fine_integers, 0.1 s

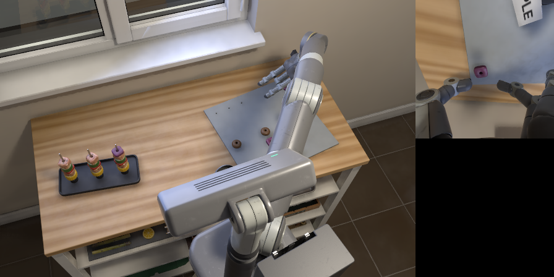R 623 -545 905, 24 3 -97, 7 100 5, 48, tips 0 -37 158, 30 124 157, 0 35 160, -30 125 157. Base. Camera -228 314 2266, 48 -26 -84, -48 -88 0
62329,-54533,90499,1143,28938,631,4819,0,-3694,15779,3034,12442,15687,0,3455,16018,-3034,12491,15668,0,0,0

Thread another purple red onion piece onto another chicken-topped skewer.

62253,-54926,90441,1158,28915,532,4833,0,-3711,15838,3034,12425,15706,0,3375,16008,-3034,12464,15694,2,11,0
